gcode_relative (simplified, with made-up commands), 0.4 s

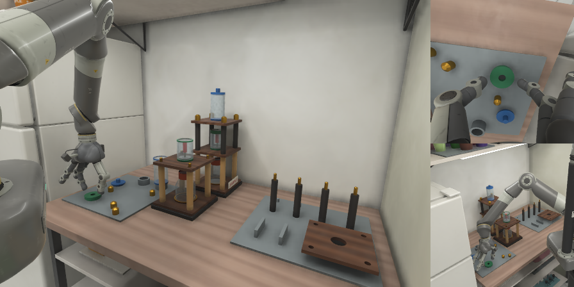R 292 543 56, 0 0 -100, -53 85 0, 64, tips 0 -44 176, 30 125 157, 0 43 179, -30 125 157. Base. Camera 187 -419 417, 56 80 -21, 82 -57 2

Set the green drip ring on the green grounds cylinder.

G91 G1 X0.2 Y0.0 Z-13.8 A0.0 B0.0 C0.0 S72.5
